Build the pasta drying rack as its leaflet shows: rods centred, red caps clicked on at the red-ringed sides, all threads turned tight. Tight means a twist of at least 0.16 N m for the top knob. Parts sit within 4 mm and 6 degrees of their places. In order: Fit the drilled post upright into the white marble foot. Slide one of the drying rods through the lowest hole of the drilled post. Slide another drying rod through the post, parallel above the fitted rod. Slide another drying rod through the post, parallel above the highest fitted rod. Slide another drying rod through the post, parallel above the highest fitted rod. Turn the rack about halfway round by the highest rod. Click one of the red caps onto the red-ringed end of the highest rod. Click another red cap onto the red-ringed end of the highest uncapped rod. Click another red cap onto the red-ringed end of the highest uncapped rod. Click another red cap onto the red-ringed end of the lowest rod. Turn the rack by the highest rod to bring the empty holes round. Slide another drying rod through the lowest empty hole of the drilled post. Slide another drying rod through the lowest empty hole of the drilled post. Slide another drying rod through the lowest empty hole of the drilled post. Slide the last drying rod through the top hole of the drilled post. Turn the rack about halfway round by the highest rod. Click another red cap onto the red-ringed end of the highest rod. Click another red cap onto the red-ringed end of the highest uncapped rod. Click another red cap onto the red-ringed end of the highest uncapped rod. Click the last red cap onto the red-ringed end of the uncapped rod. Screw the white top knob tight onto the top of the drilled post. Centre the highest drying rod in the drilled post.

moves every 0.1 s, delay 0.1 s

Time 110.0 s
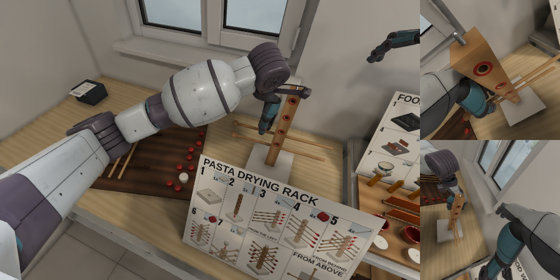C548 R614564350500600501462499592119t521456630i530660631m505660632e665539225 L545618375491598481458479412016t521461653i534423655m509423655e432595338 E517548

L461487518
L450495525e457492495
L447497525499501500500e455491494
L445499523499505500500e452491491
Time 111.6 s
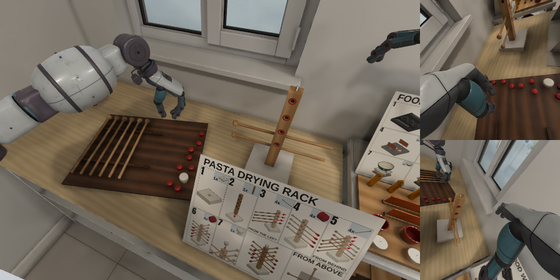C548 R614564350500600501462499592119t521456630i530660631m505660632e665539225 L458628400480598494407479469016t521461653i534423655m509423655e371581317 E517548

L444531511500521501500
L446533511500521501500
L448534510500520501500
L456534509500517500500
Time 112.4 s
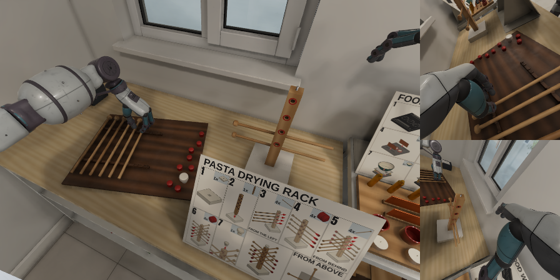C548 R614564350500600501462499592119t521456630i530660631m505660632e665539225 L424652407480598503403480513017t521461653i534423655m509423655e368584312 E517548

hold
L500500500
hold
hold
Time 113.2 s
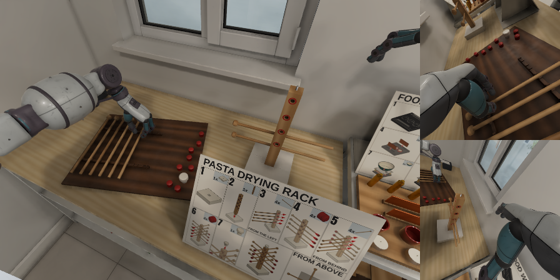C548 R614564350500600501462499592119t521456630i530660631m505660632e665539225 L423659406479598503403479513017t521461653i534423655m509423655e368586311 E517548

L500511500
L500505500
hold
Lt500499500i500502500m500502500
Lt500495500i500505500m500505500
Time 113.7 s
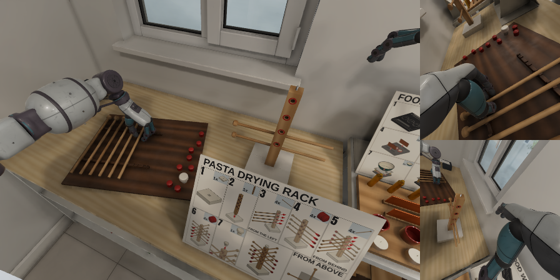C548 R614563350500600501462499592119t521456630i530660631m505660632e665539225 L423663406479598503403479513016t521461653i534423655m509423655e369588311 E517548

hold
Li500505500m500505500
Lt500496500i500505500m500505500
Lt500501500i499505500m500501500
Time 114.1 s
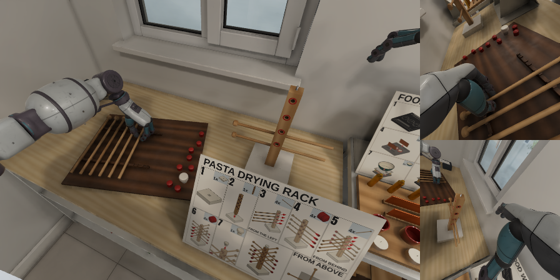C548 R614563350500600501462499592119t521456630i530660631m505660632e665539225 L423663406479598503403479513008t521457653i534428655m509428655e369588311 E517548

Lt500496499i499501499m500501499
Lt501490497i499503498m500503498
Lt502484495i499505498m500506497
Lt502485495i499506498m499507497
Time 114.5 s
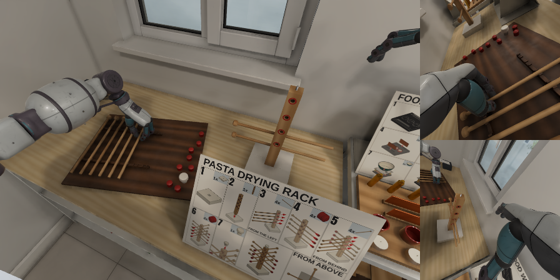C548 R614563350500600501462499592119t521456630i530660631m505660632e665539225 L423663406479598503403479513006t521456653i534430655m509429654e369588311 E517548

Lt502485495i498507497
Li498508497m499508496
Lm500508497
hold
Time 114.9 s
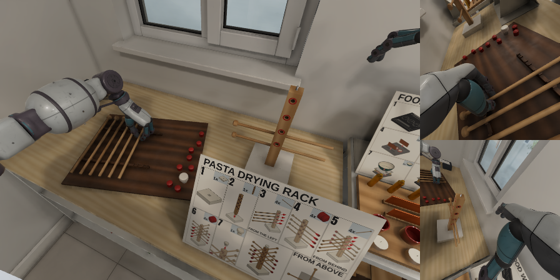C548 R614563350500600501462499592119t521456630i530660631m505660632e665539225 L423663406479598503403479513004t521455653i533430654m509430654e369588311 E517548

hold
L501483500
L503465500500498500500
L513448500500492500500
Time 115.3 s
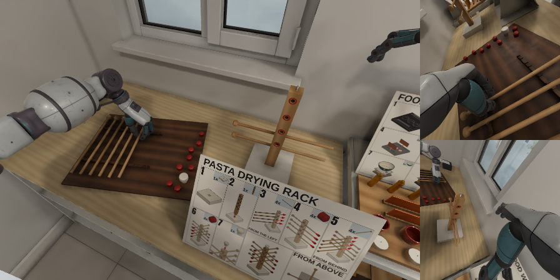C548 R614564350500600501462499592119t521456630i530660631m505660632e665539225 L424659406479598503403479513004t521455653i533430654m510430655e369587311 E517548

L525445497500486500500e491481501
L537444497500480500500
L543446497500476500500
L549451497499473500500
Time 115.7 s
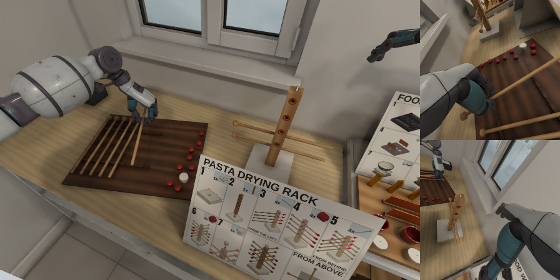C548 R614564350500600501462499592119t521456630i530660631m505660632e665539225 L434637405478598499403478492004t521455653i533430654m510430655e365580311 E517548

L552453497499472499500
L554456497500471499500
L555461497500469499500
L556467497500468499500
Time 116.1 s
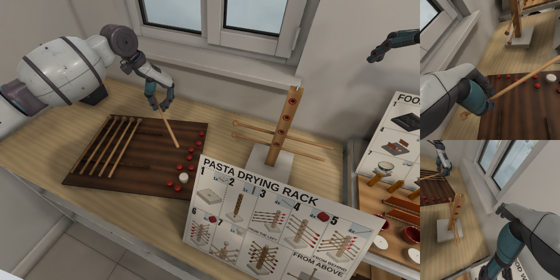C548 R614564350500600501462499592119t521456630i530660631m505660632e665539225 L455619403481598490413478455004t521455653i533430654m510430655e369578316 E517548

L557473497500468500500
L557480496500469500500e532502524
L556485496500470500500
L549491494500477500500
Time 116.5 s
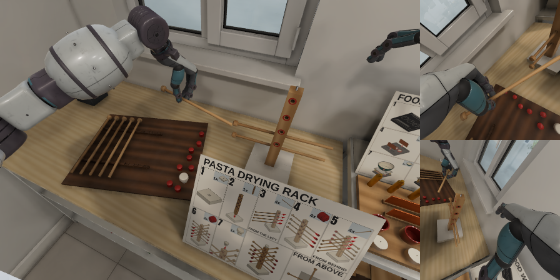C548 R614564350500600501462499592119t521456630i530660631m505660632e665539225 L478609402487598483441478422004t521455653i533430654m510430655e380579324 E517548

L543495492501484499500
L535498489501491500500
L531499487
L526499488
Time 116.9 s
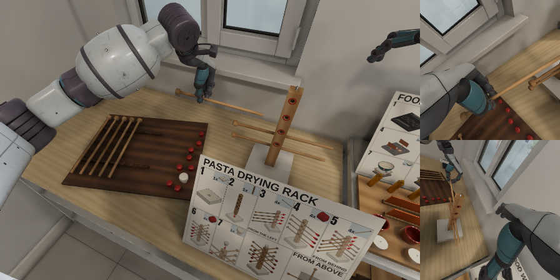C548 R614564350500600501462499592119t521456630i530660631m505660632e665539225 L495607398490598481458479412004t521455653i533430654m510430655e392581331 E517548

L523500489
L514500493
hold
Lt501486496i499507498m499508496
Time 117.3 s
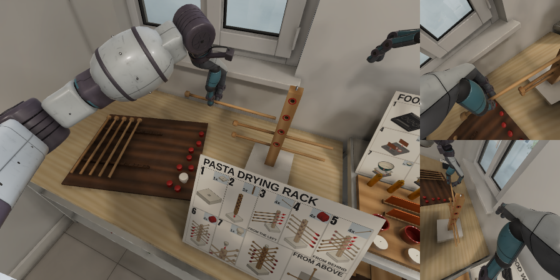C548 R614564350500600501462499592119t521456630i530660631m505660632e665539225 L502607394490598481458479412004t521455653i533430654m510430655e398583334 E517548

hold
hold
L500501500
L501502500
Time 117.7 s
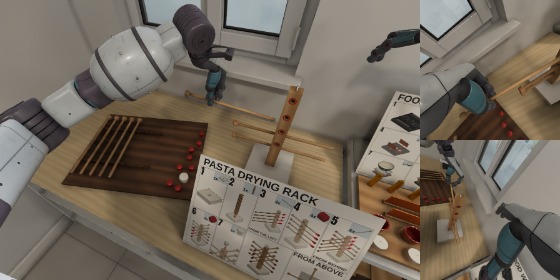C548 R614564350500600501462499592119t521456630i530660631m505660632e665539225 L502607395490598481458479412004t521455653i534430655m509430654e398583334 E517548

L504502499
L507501497
L509500496
L509500496
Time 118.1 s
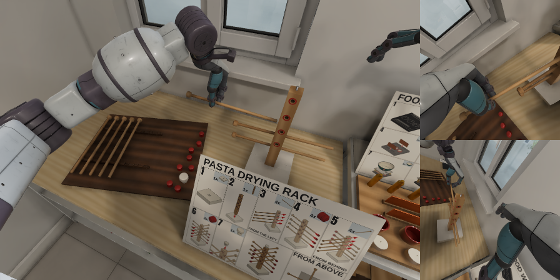C548 R614564350500600501462499592119t521456630i530660631m505660632e665539225 L504608394490598481458479412004t521455653i534430655m509430654e399583334 E517548

L506500497
L503500499
hold
hold
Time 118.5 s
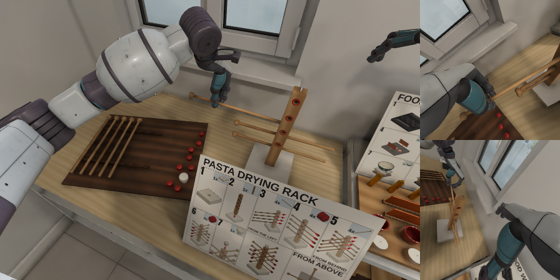C548 R614564350500600501462499592119t521456630i530660631m505660632e665539225 L506608393490598481458479412004t521455653i534430655m509430654e401584334 E517548

hold
L494500502e494496499
L489499505
L487499506
L491500504
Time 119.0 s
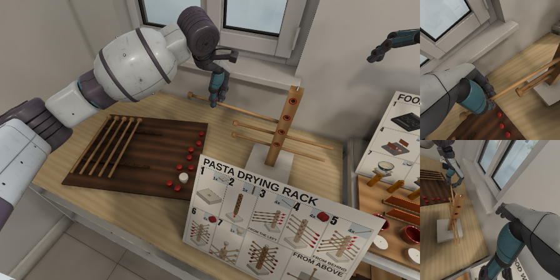C548 R614564350500600501462499592119t521456630i530660631m505660632e665539225 L504607394490598481458479412004t521455653i534430655m509430654e399583334 E517548

L495501502
L498500501
hold
hold
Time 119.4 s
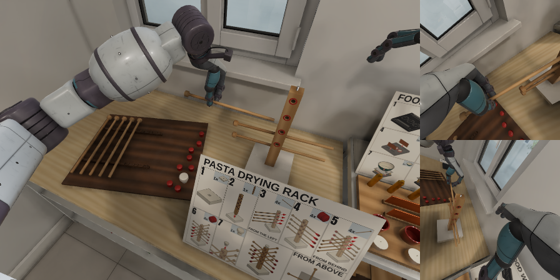C548 R614564350500600501462499592119t521456630i530660631m505660632e665539225 L502608395490598481458479412004t521455653i534430655m509430654e398582333 E517548

hold
hold
hold
hold
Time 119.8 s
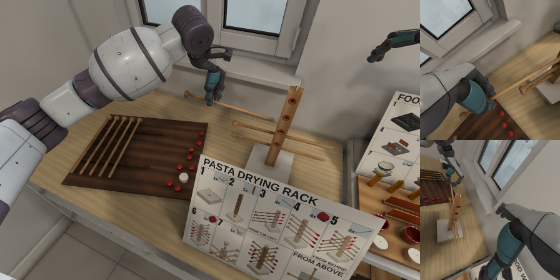C548 R614564350500600501462499592119t521456630i530660631m505660632e665539225 L502607395490598481458479412004t521455653i534430655m509430654e398582333 E517548

hold
hold
hold
hold
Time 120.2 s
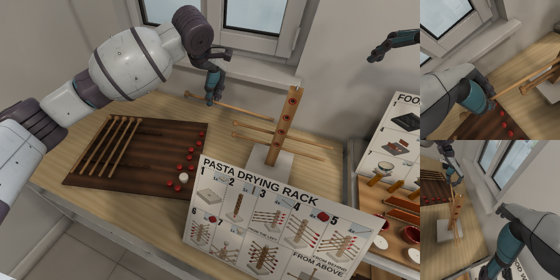C548 R614564350500600501462499592119t521456630i530660631m505660632e665539225 L502607395490598481458479412004t521455653i534430655m509430654e398582334 E517548

hold
hold
hold
L501497500
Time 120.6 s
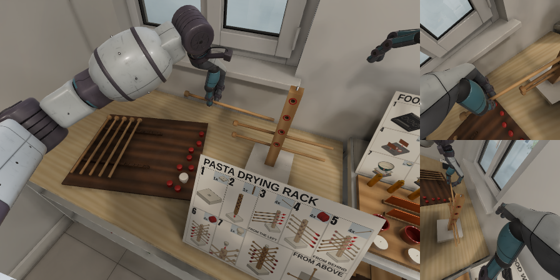C548 R614564350500600501462499592119t521456630i530660631m505660632e665539225 L502607395490598481458479412004t521455653i534430655m509430654e398582334 E517548

L503495500
L506495499
L508498497
L510500495
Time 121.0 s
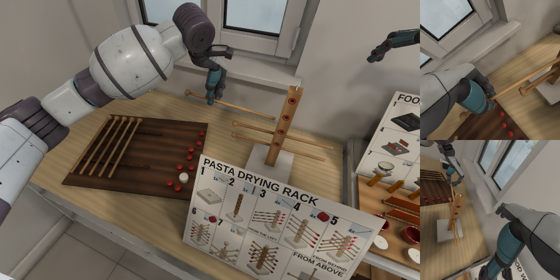C548 R614564350500600501462499592119t521456630i530660631m505660632e665539225 L503606395490598481458479412004t521455653i534430655m509430654e399582334 E517548

L510500495
L507500497
hold
Lm499507497
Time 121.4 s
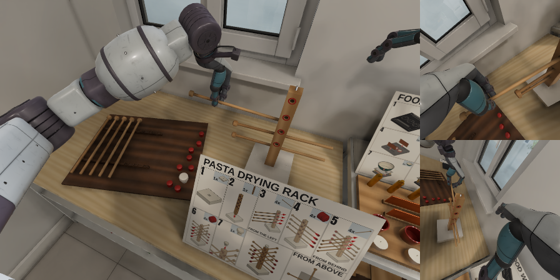C548 R614564350500600501462499592119t521456630i530660631m505660632e665539225 L506606393490598481458479412004t521455653i534430655m509430654e401583335 E517548

hold
hold
hold
hold
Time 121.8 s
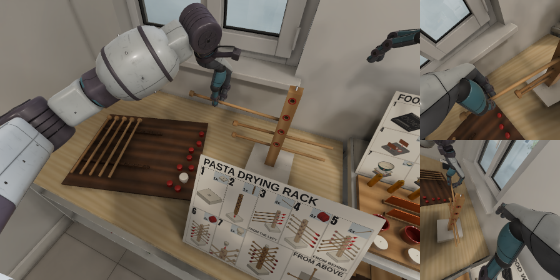C548 R614564350500600501462499592119t521456630i530660631m505660632e665539225 L506606393490598481458479412004t521455653i534430655m509430654e401583335 E517548

L509502495499499499500
L520504489499499498500
L534504483
L543501480500500499500e530505509
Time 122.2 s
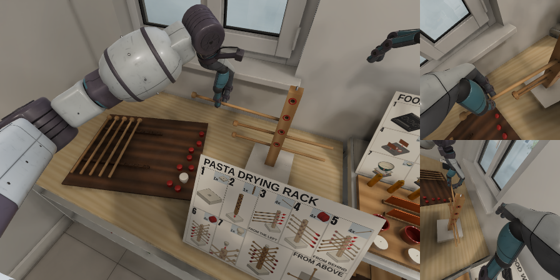C548 R614564350500600501462499592119t521456630i530660631m505660632e665539225 L510607391492598480458479412004t521455653i534430655m509430654e404584335 E517548

L549500478e536503511
L549500477
L549500477
L547499477
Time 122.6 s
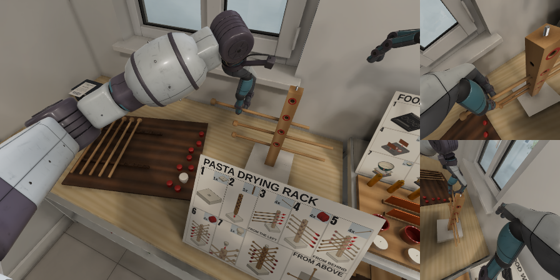C548 R614564350500600501462499592119t521456630i530660631m505660632e665539225 L528607383492598480458479412004t521455653i534430655m509430654e417586339 E517548

L540499481
L530500486t500489497i499505498m499505498
L516500493t500496499i500502499m500502499
Lt500501500i500499500m500499500
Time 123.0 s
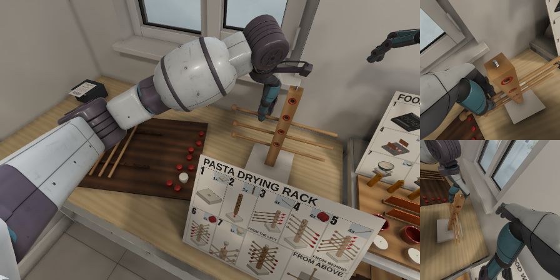C548 R614564350500600501462499592119t521456630i530660631m505660632e665539225 L544607375492598480458479412004t521455653i534430655m509430655e431588341 E517548

hold
L499500500t500501500i500499500m500499500
Li500499500m500499500
Lt500503500i500497500m500497500
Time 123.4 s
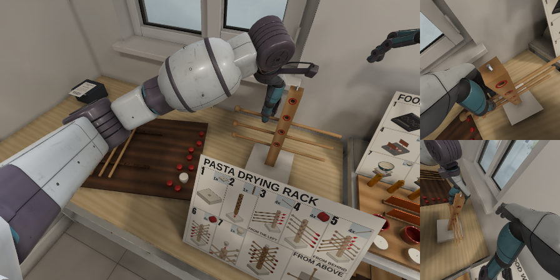C548 R614564350500600501462499592119t521456630i530660631m505660632e665539225 L545607375493598480458479412008t521457653i534428655m509429655e433588341 E517548

Lt500505500i500494500m500495500
Li500496500
Lt500502500
hold
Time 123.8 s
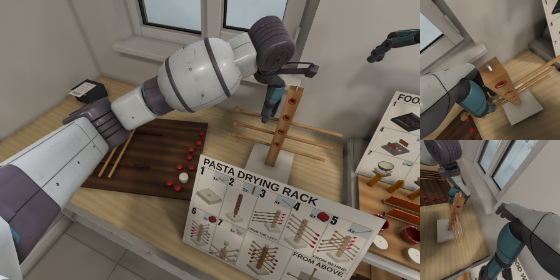C548 R614564350500600501462499592119t521456630i530660631m505660632e665539225 L545607375493598480458479412017t521461653i534423655m509424655e432588341 E517548

hold
L498487501
L493475503e497485506
L477474511e483484504
L460487518e467490498
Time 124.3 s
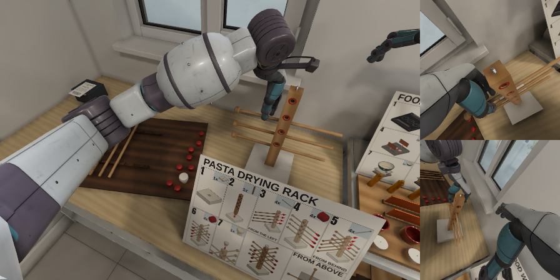C548 R614564350500600501462499592119t521456630i530660631m505660632e665539225 L544602375493598480458479412018t521461653i534423655m509423655e432585342 E517548

L448496524e457495494
L446497524500502500500
L445500522500506500500
L444501519500510500500
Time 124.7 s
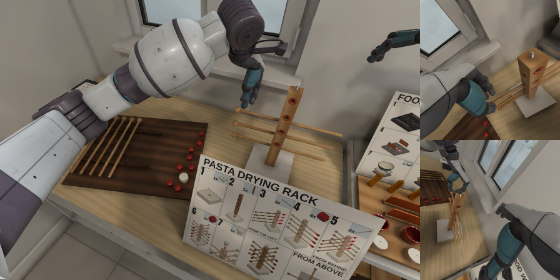C548 R614564350500600501462499592119t521456630i530660631m505660632e665539225 L527599383492598481458479412018t521461653i534423655m509423655e417582341 E517548

L440505517500515501500
L438507515500519501500
L437511513500521500500e448492476
L438513513500521500500
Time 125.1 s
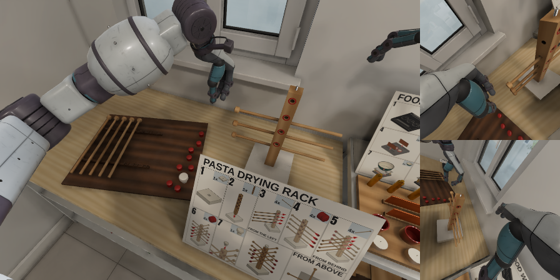C548 R614564350500600501462499592119t521456630i530660631m505660632e665539225 L503600390488598483441479422018t521461653i534423655m509423655e397581334 E517548

L439517513500521500500
L441521512500521500500
L441524512500521500500
L441526512500520500500
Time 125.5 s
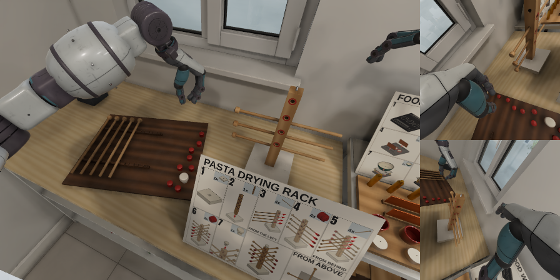C548 R614564350500600501462499592119t521456630i530660631m505660632e665539225 L478607396484598487421479442018t521461653i534423655m509423655e379579324 E517548

L442529511500520501500
L444531511500520501500
L446533511500519501500
L447535511500519500500e487499488
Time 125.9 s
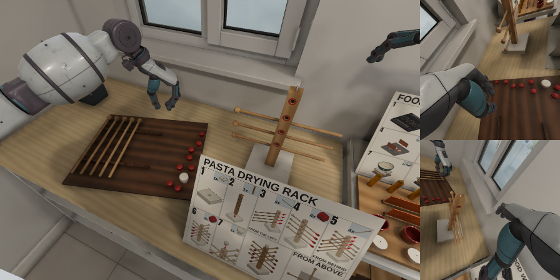C548 R614564350500600501462499592119t521456630i530660631m505660632e665539225 L455618400481598493408479467018t521461653i534423655m509423655e369578316 E517548

L448537511501519500500e490500490
L448539510501518501500e493502493
L450541509500517501500
L452541509500517501500
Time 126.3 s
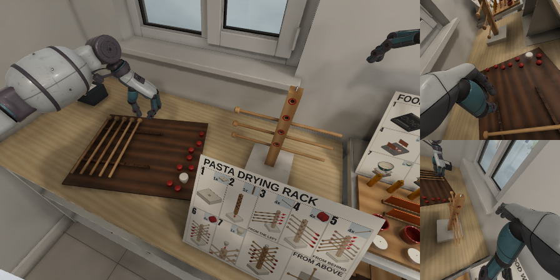C548 R614564350500600501462499592119t521456630i530660631m505660632e665539225 L433632405480598498402480491018t521461653i534423655m509423655e364578311 E517548

L460539509501515501500
L470536506501511501500
L483530503500506501500
L494522501
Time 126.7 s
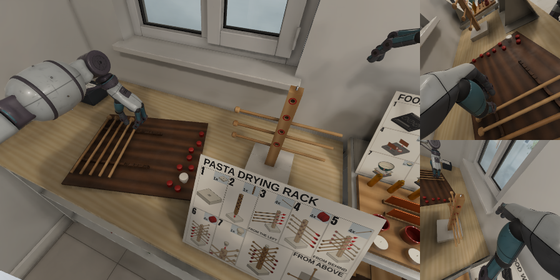C548 R614564350500600501462499592119t521456630i530660631m505660632e665539225 L417648408480598503403480511018t521461653i534423655m509423655e365582310 E517548

L500511501
L501503500
hold
L500500500
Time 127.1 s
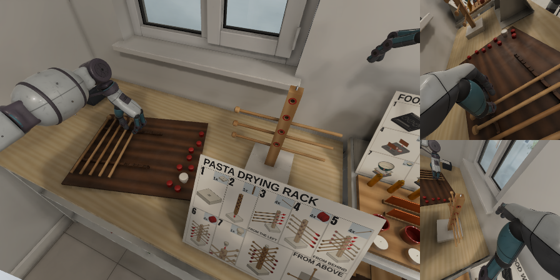C548 R614564350500600501462499592119t521456630i530660631m505660632e665539225 L415654408479598503403479513018t521461653i534423655m509423655e367584311 E517548

hold
L499506499
L497515496
L496522495
